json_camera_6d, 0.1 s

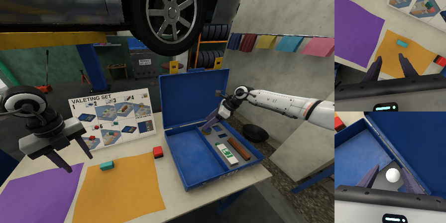R 235 69 671, -39 58 72, 48 -54 69, 74. L -323 184 410, 0 81 59, 65 -45 61, 56. Base. Camera 559, 0 -81 -59
{"right": {"position": [0.235, 0.069, 0.671], "rotation": [-0.786, -0.615, 0.066, 0.478, -0.537, 0.695], "gripper": 0.074}, "left": {"position": [-0.323, 0.184, 0.410], "rotation": [-0.756, -0.386, 0.528, 0.654, -0.449, 0.608], "gripper": 0.056}, "base": [0.000, 0.000, 0.000]}

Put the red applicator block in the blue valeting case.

{"right": {"position": [0.186, 0.076, 0.646], "rotation": [-0.857, -0.516, 0.010, 0.358, -0.581, 0.731], "gripper": 0.074}, "left": {"position": [-0.323, 0.184, 0.410], "rotation": [-0.756, -0.386, 0.528, 0.654, -0.449, 0.608], "gripper": 0.056}, "base": [0.000, 0.000, 0.000]}
